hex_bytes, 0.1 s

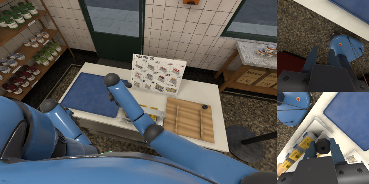R -127 667 354, 0 100 0, -62 0 78, 36. L -449 761 264, 0 100 0, 100 0 4, 30. Base. Camera 1744, 0 84 55, 100 0 0

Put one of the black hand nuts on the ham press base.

7EA80080F800800800B9D800800800800800800AE4800800800
